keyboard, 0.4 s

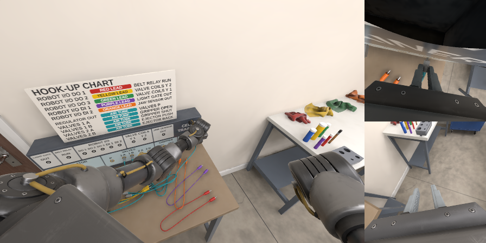R 543 550 71, 43 73 53, 78 0 -63, 30. L 77 704 632, -11 94 33, 95 0 33, 14. Base. Head 29 40. Camera 1627, 0 64 77, 100 0 0

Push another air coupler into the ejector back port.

L> a4 w10 x14
